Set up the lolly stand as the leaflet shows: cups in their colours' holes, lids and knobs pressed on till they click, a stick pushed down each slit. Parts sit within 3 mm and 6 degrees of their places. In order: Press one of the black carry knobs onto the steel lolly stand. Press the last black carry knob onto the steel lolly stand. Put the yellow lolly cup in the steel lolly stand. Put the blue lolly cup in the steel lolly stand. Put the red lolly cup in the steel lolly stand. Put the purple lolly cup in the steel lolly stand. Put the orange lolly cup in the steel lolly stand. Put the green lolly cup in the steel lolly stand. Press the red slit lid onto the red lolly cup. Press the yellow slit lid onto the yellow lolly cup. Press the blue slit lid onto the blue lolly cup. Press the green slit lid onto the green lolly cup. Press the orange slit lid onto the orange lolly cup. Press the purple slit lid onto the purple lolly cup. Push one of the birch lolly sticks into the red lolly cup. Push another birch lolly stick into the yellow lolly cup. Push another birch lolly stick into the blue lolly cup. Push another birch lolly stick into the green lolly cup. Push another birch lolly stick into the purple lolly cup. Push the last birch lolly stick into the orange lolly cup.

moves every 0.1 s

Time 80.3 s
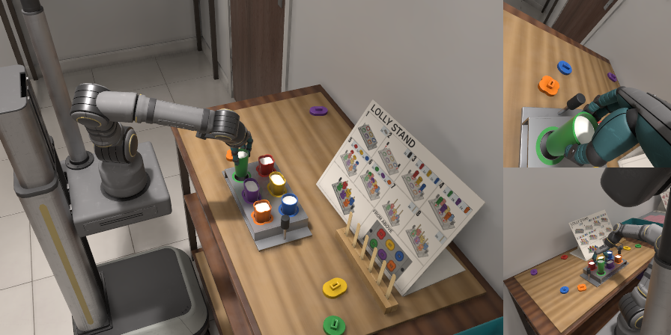C543 R494727514500600500544500590035t513514604i520562606m505562605e409667492

hold
R501504500501500500500
R501510500502500500500
R501516500
R501519500t500515497m501492497
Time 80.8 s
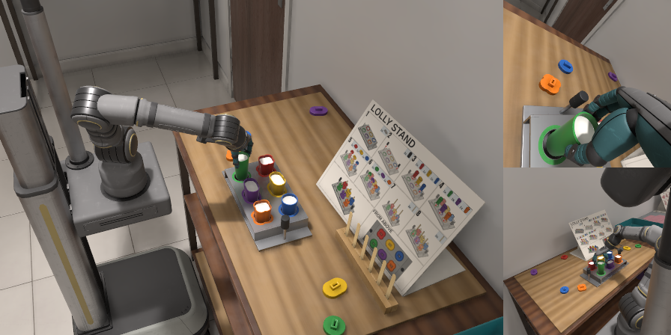C543 R495731514500600502544498590035t513514604i520562606m505562605e410668491

R501521501
R501520501
R501518500
R501513500
hold
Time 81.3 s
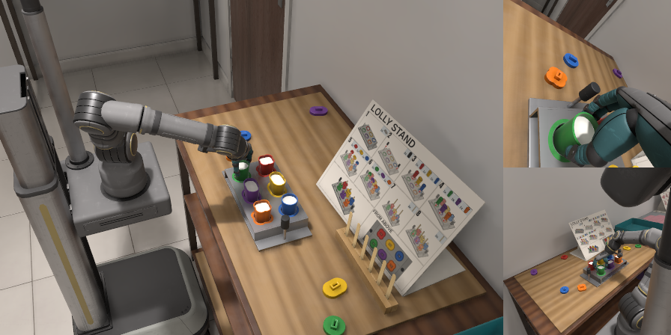C543 R495738514500600502544498590035t512514604i520561606m506561605e411670489

R500503500
hold
hold
hold
Rt500508499i500496499m500496499
Rt501500500i500499500m500499500
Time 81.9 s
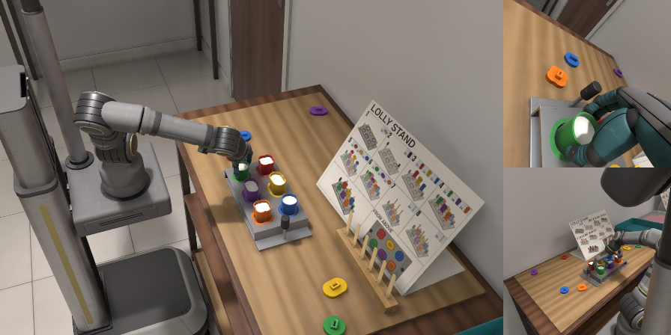C543 R495738514500600502544498590036t512513604i521561606m506562605e411670488

Rt500499500i500501500m500501500
Rt500499500i500502500m500502500
Rt500499500i500503500m500502500
Rt500498500i500503500m500503500
Rt500493500i499510500m500509500
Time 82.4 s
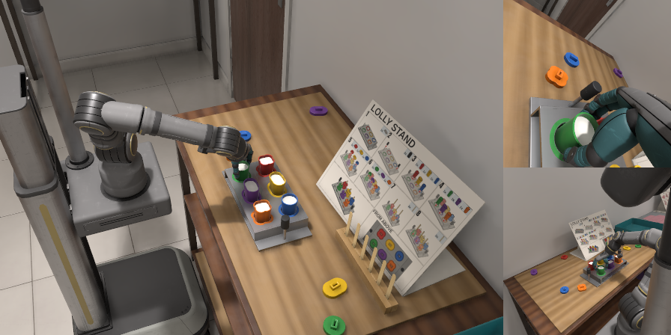C543 R495738514500600502544498590042t512510604i521565606m506565605e411670488

Rm500509500
Rt500496500
hold
R501495501
R501486501
R501473500
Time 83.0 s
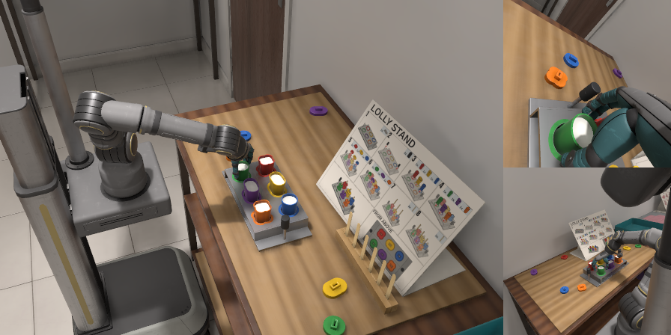C543 R495737515500600502544498590056t512505604i520573606m506573605e411670489

R500462500
R500458500
R500463500
R501474500
R501486500
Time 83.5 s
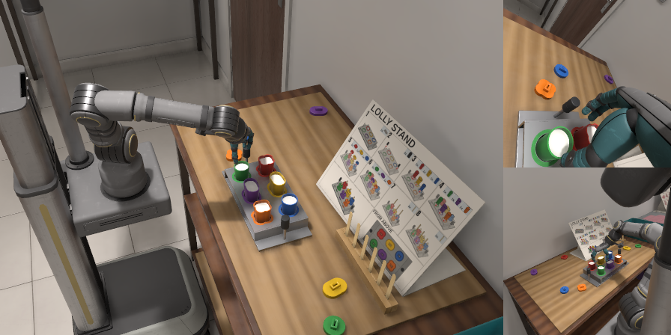C543 R495723514500600502544498590056t512505604i520573606m506573605e409667493

R501494501
hold
hold
hold
B500496500
B500485500
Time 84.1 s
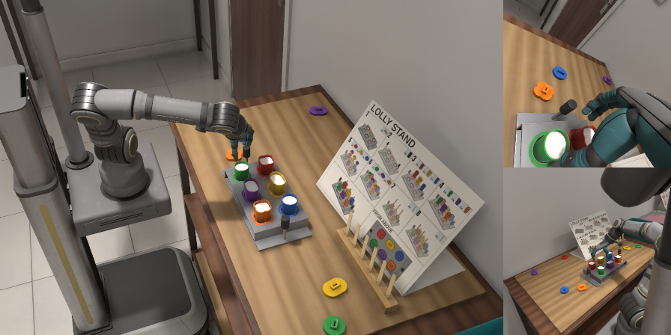C543 R495721514500600502544498590056t512505604i520573606m506573605e409667493

B500469500
B500454500
B500445500
B500442500
B500445500
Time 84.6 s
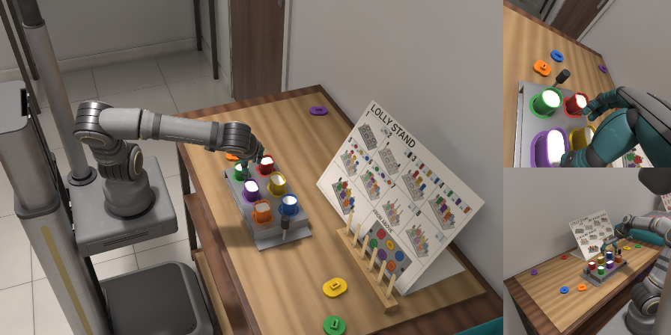C543 R502721493500600502544498590056t512505604i520573606m506573605e416667472

B500453500
B500466500
B500482500
hold
hold
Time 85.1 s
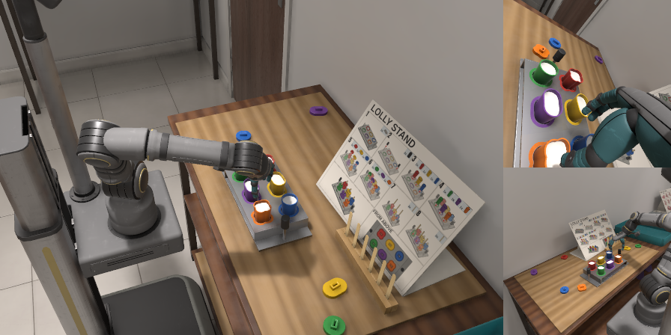C543 R507721479500600502544498590056t512505604i520573606m506573605e421667458

hold
hold
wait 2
Ri500501500
Rt500497500i499504500m499493498
Rt500492500i496509500m498478488
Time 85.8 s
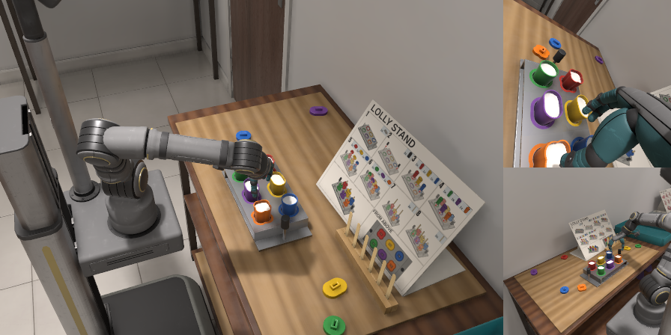C543 R507721479500600502544498590056t512504605i519576606m505569604e421667458

Rt501487500i495513499m499466469
Rt501488499i495511498m501473464
hold
Ri498502499
Rm500499494
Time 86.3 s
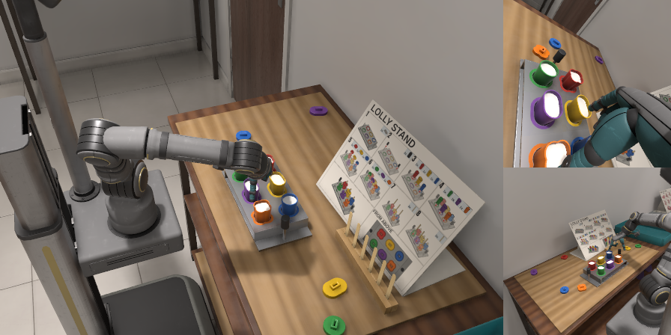C543 R507721479500600502544498590059t513490603i513587604m505537566e421667458

Rt500499500
R498500502499501498500t500503501i500496501
R493501508498503495500t500509501i500490501
R491504519496505491500t500512501i500488500
R497507534495506488500t500512500i500491499
